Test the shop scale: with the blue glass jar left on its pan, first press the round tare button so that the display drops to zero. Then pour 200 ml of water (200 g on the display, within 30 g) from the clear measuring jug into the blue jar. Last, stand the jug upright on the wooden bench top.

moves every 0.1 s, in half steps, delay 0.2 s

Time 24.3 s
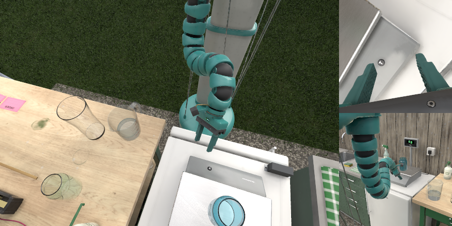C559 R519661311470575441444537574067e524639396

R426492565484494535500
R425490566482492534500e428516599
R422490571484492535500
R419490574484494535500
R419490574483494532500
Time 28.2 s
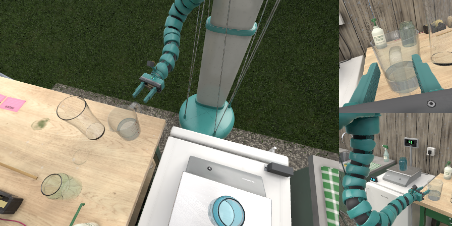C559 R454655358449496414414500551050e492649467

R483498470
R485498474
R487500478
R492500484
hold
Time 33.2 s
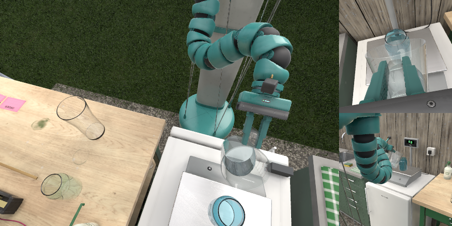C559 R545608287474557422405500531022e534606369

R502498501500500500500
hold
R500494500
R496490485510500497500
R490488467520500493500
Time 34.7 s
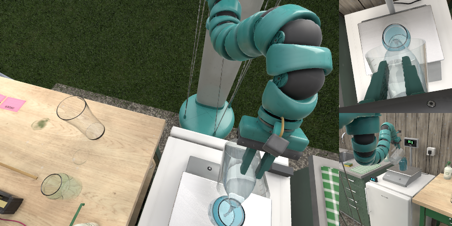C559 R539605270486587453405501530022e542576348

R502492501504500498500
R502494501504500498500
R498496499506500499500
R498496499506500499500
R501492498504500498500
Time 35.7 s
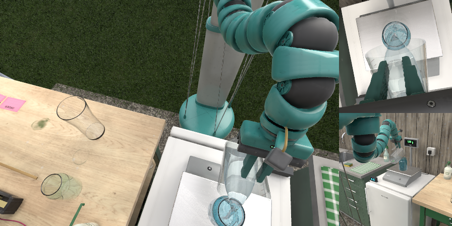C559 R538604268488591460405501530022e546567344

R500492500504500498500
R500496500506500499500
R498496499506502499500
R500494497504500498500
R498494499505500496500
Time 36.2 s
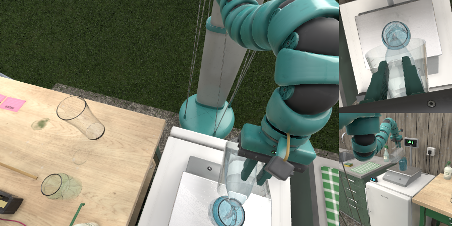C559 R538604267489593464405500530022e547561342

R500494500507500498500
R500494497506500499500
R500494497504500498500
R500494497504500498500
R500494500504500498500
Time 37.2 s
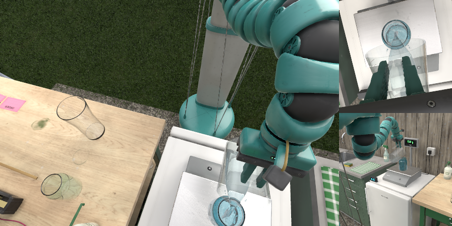C559 R538604267489592463405501531022e547565344

R506508525477500508500e462566547
R509508524477500508500e453564542
R510508527476500509500
R514506535474500508500
R515498546471500508500
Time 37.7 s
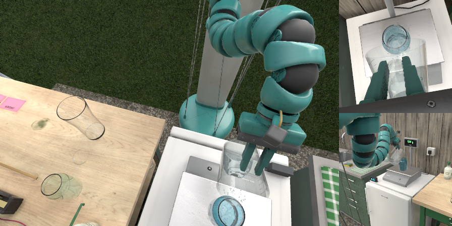C559 R540606274482580444405500531022e536583357

R514500551470500510500
R516504549470500510500
R512504534478500506500
R505500514e498528516
R500496500
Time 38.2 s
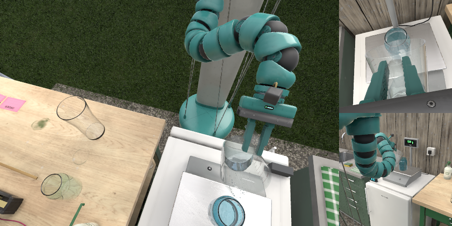C559 R544607285476562426405500530022e526594367

R501496498498500499500
hold
hold
hold
hold
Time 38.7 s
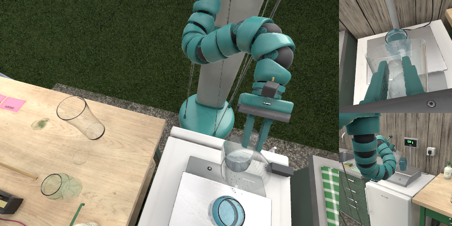C559 R544608286476559423405501530022e526598368

hold
hold
hold
hold
hold
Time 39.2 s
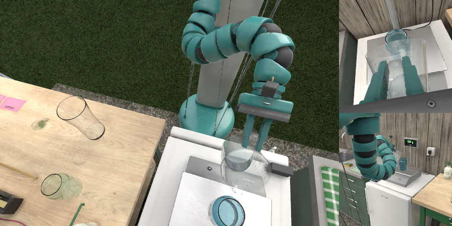C559 R544608286476559423405501530022e526598368

hold
hold
hold
hold
hold
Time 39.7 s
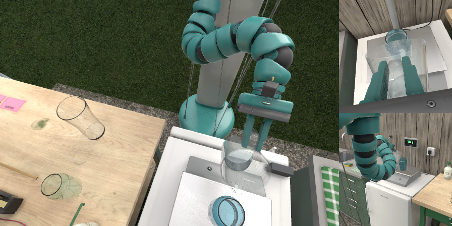C559 R544608286476559423405501530022e526598368

hold
hold
hold
hold
hold
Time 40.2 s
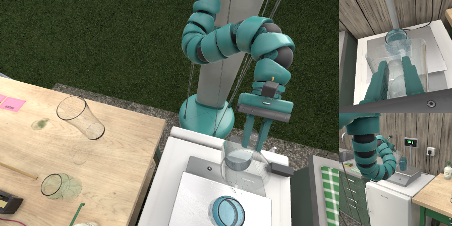C559 R544608286476559423405501530022e526598368

hold
hold
hold
hold
hold
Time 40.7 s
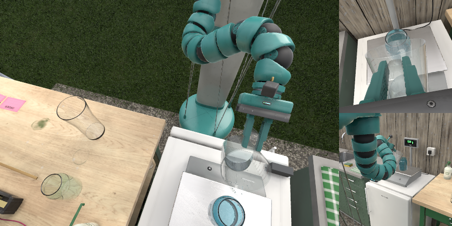C559 R544608286476559423405501530022e526598368

hold
hold
hold
hold
hold
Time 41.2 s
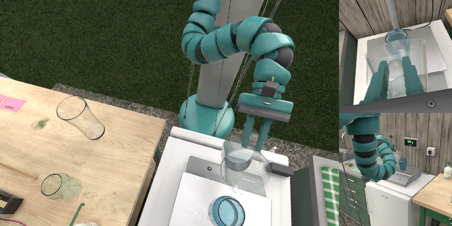C559 R544608286476559423405501530022e526598368

hold
hold
R504500508495500504500
R506504515489500504500e500526517
R509510524481500506500e500548530
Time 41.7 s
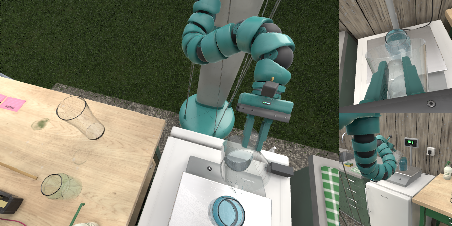C559 R544608286476558423405501530022e526598369

R510514530474500508500e494554541
R511516536470502510500e494560551
R513518542467500510500e496568555
R507520548466500512500e493576562
R492520551466502512500e481570566
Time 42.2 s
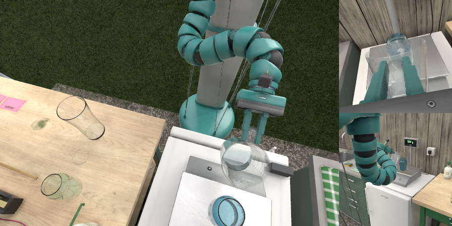C559 R546612293472538412405501531022e525614381

R467520558469504512500e463566570
R442520561472504511500e444560575
R418518559478506509500
R408512553486508505500
R404508545490508503500
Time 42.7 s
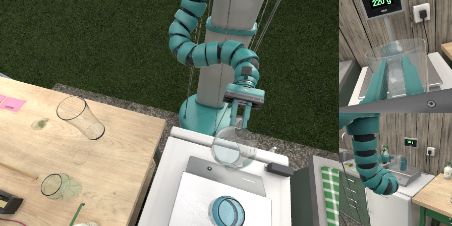C559 R540617307469511406405500532022e517628396

R399508542493508502500
R399506542495508504500
R400508543495508504500
R399508542495508504500e450510577
R400506543495508504500e457508580
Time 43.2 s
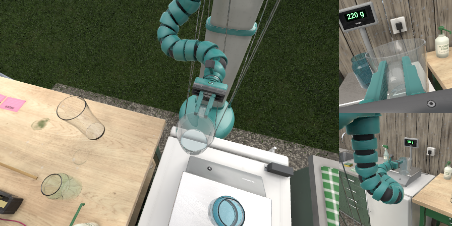C559 R512621320463502407407500537022e496634419

R402508544495508504500e468510583
R403508542493506502500e476512582
R403506542492506504500e484514578
R402508544495508504500e492514571
R402510544496508505500e498514566
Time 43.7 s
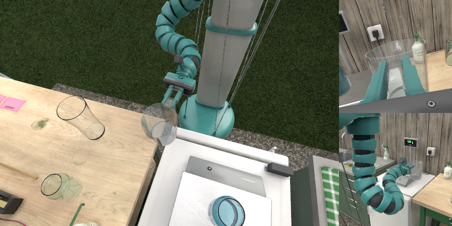C559 R484623332457497410410500543022e488637441

R402514544495508504500e501518558
R405524544495508504500
R413534540495506504500
R434546531496504502500
R456562522499504502500
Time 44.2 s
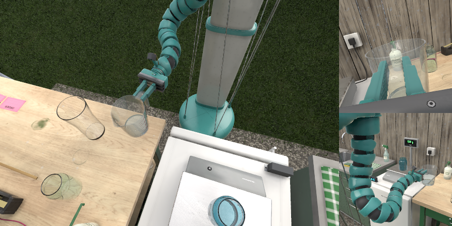C559 R458628343452491413412500548022e490643455

R475566514
R490568507
R499564502
R503552500
R503534500
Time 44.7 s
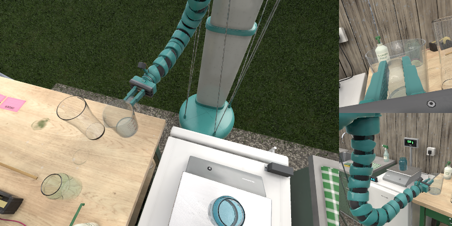C559 R448644347450490414414500550022e505656452

R500526500
R500516500
R499506502
hold
R502502501
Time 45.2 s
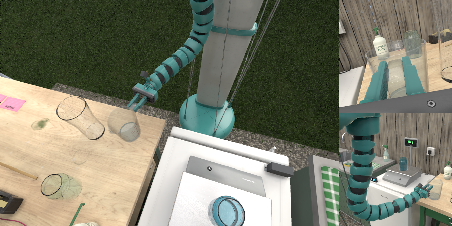C559 R449654347450489414413500550022e519661443

hold
hold
hold
hold
hold
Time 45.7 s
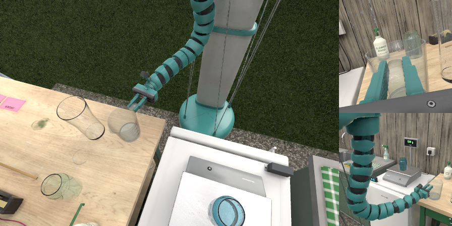C559 R449655347450489414413500550022e520661442

hold
hold
hold
hold
R500502500503502500528
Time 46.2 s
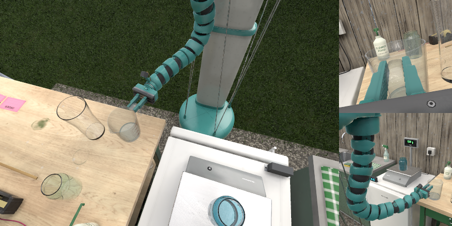C559 R449655347450489414413500550022e520661442

hold
hold
R503500500
R504498501500500500500
hold
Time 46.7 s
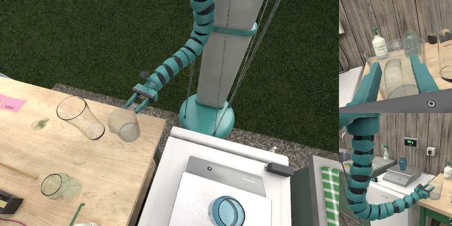C559 R448655347450490414414500551050e519661443

R505498504
R510498513
R518498526
R528498546
R532496551
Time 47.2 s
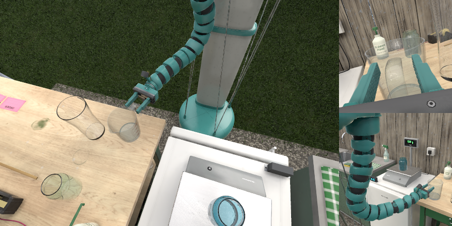C559 R450655349450490414414500551050e522661445

R522498531e534494515
R506500509e526498485
Re523498472
Re523496470
R510494513500498500540e528492483
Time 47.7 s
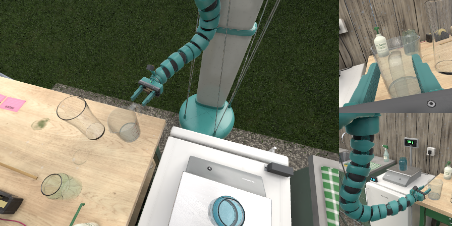C559 R454655357449490414414500551050e530660448

R529484544500498500540
R541474566500500500540e548482549
R540458563499500502540e555476534
R531458548499500502540e552474507
R520464533499500502522e544478485
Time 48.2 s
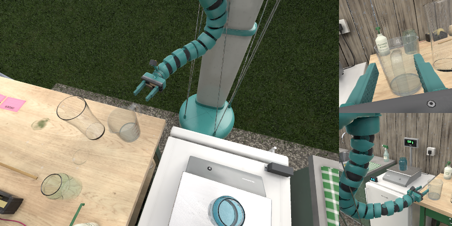C559 R459652364450491414414500550067e538657451

R513480520e533484480
R508488509e515492486
Re502498494
hold
hold
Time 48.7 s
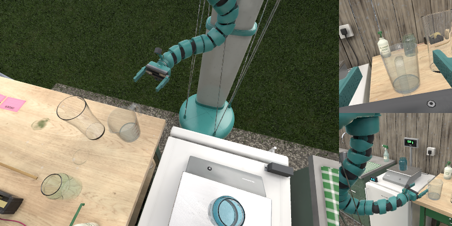C559 R464645373449491414414500551110e548652451

hold
hold
hold
hold
hold
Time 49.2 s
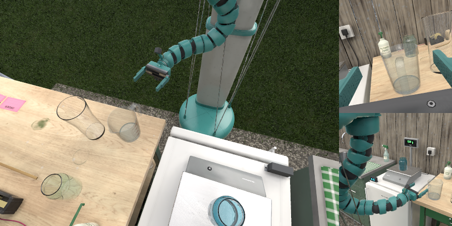C559 R464645373450490414414500551110e548652450

hold
hold
hold
hold
hold
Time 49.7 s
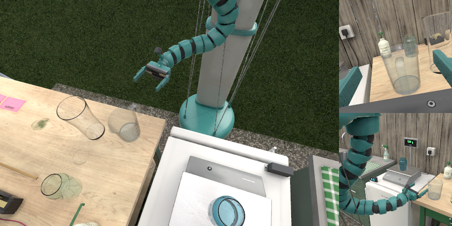C559 R464645373450490414414500551110e548652450

hold
hold
hold
hold
hold
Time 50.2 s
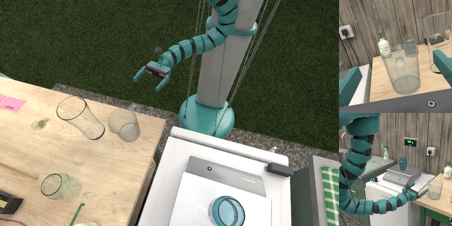C559 R464645373450490414414500551110e548652450

hold
hold
hold
hold
hold
